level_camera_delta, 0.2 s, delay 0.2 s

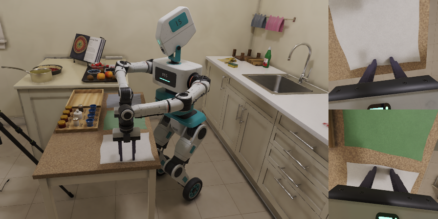R -195 731 1161, 0 100 -1, 99 0 17, 50. L -155 731 927, 0 100 0, 98 0 17, 50. Base. Camera 744, 2 44 90, 100 -4 0

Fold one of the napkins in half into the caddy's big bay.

R500502500501500500494 L500502500500501500494
